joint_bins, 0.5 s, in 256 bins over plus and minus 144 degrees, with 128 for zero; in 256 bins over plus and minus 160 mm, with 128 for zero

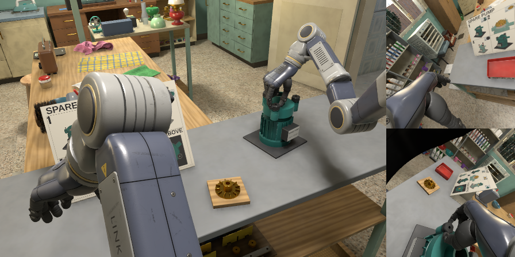R joints 53 45 1 68 40 -115 -86, 429 -487 183, 1 -1 -100, 65 76 0, 12, tips 15 28 125, 15 66 126, 7 45 63, -10 43 55, -22 41 51. L joints 50 66 -56 107 47 -99 35, 513 239 329, 0 0 -100, -100 -3 0, 96, tips 15 12 123, 21 -106 124, 4 -106 125, -13 -107 122, -28 -104 102. Torso joints 662. Base. Camera 224 432 667, 42 -73 -53, -88 -47 -4

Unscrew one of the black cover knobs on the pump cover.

121 114 134 152 111 145 170 47 128 125 128 128 131 128 128 128 129 128 129 129 128 128 128 128 128 128 128 128 128 128 255 128 128 128 128 128 128 128 128 128 128 128 128 128 128 128 128 128 128 128
